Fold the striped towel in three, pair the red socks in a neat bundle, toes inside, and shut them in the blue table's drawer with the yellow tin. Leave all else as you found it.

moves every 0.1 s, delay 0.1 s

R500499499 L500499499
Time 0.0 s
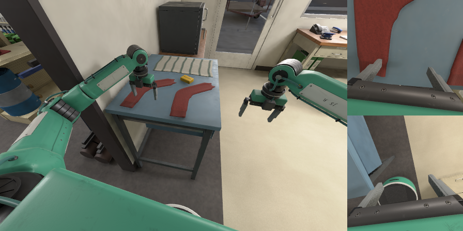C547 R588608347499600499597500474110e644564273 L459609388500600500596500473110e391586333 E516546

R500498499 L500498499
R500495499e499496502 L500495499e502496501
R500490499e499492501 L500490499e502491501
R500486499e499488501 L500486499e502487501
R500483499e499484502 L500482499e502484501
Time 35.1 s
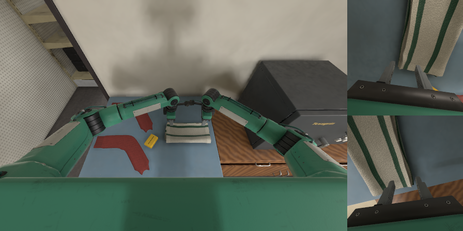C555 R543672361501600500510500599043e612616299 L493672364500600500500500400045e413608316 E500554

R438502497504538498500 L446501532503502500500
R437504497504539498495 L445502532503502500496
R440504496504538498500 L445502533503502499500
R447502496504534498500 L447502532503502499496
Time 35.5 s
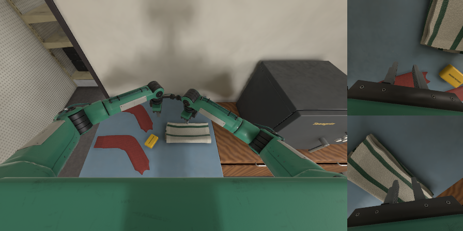C555 R518672360505600503561495579031e590625303 L470671378500600504496504400036e401604314 E500554

R463502496503524499500 L447503531503501500500e485490498
R479501497501514500500 L450502530503501501500
R493500499501506500500 L461500524503502501500
R500500499501502500497 L476500515502501500500
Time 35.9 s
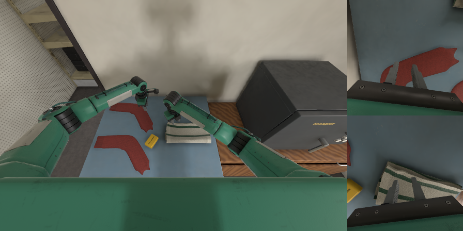C555 R501673359509600504586490550031e573629304 L447673392501600508494508400032e394600312 E500554

R502499499500500501497 L488500507
L497499501501500500497
hold
hold
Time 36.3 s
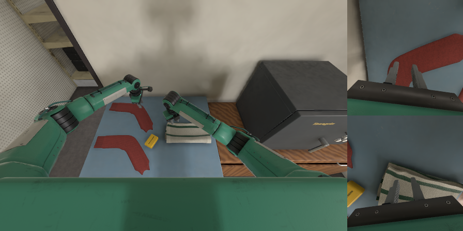C555 R500673359508600505587491549028e572629303 L439673396501600510493510401029e392600312 E500554

hold
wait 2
L502499498
L503498498
R502499499
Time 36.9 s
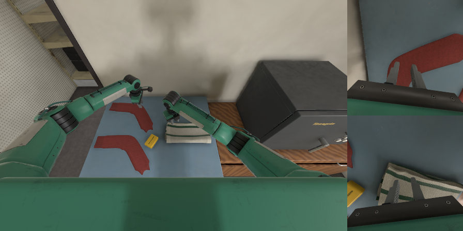C555 R500673359508600505586491549028e572629303 L440673396501599510493510401029e392600312 E500554

hold
L501499499
hold
B500501500
B500507500
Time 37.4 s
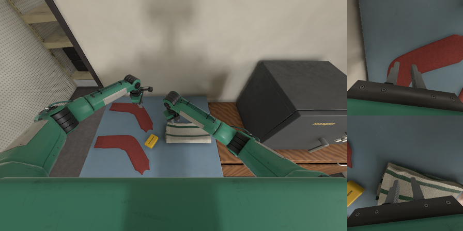C555 R500673359508600505586491549028e572629303 L440673396501599510493510401029e392600312 E500554

B500520500
B500534500
B500545500
B500553500
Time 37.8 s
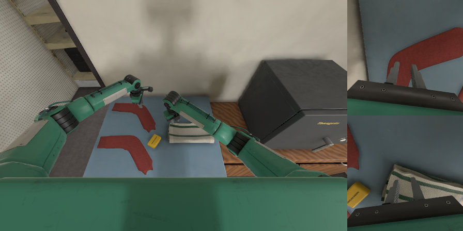C555 R499673359508600505587491549028e570629303 L439673396501599510493510401029e390600312 E500554

B500559500
B500560500
B500558501
B500551501
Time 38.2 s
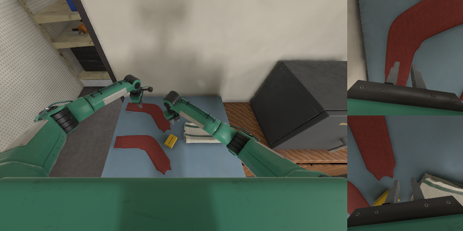C555 R500673359508600505586491549028e572629303 L440673396501599510493510401029e392600312 E500554

B500542500
B500531500
B500517500
hold
